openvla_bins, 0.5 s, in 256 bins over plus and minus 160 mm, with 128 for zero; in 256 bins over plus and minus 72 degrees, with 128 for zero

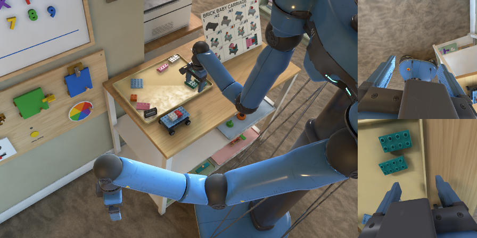R 78 -173 1500, -9 61 79, 68 61 -40, 77. L -201 261 945, -8 60 79, -15 -80 59, 94. Base. Camera 1155, 8 -60 -79

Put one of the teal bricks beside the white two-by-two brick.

157 92 178 128 126 127 208 128 128 128 128 128 128 255 128 128 128
